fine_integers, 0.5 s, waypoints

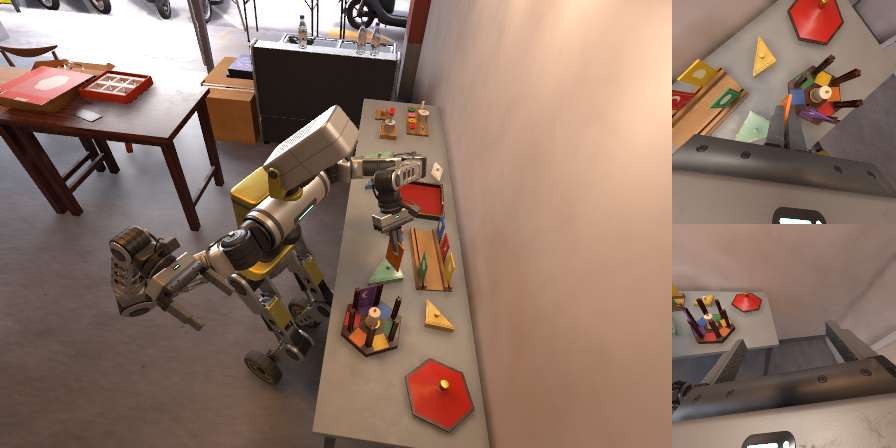R 179 -427 404, 90 8 -43, 26 -89 37, 110. L 401 61 254, 42 -21 -88, -47 -88 -2, 3. Base. Camera 575 -647 1071, -33 61 -72, 85 52 4
17870,-42669,40354,24293,6430,15684,11000,40082,6131,25365,28628,-7285,7144,299,0,0,0

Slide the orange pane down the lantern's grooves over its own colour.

17865,-42677,40352,24294,6437,15697,11000,41033,-14466,23750,29877,-3059,7353,0,-7,0,2
